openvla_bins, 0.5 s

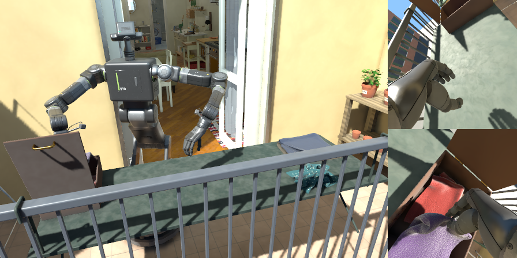R -609 175 1373, -7 68 73, 26 72 -64, 3, tips 8 31 125, 22 46 124, 2 50 126, -13 49 122, -28 48 109. L -4 113 1431, 5 91 42, 86 -25 45, 51, tips 15 -14 124, 21 -79 126, 4 -80 125, -12 -80 122, -28 -82 109. Base. Camera 1623, -4 -91 -42

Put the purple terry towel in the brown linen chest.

139 149 94 118 129 125 0 128 128 128 128 128 128 128 128 128 128 128 128 128 128 128 128 128 128 128 128 128 134 128 128 128 128 128 128 128 128 128 128 128 128 128 128 128 128 128 128
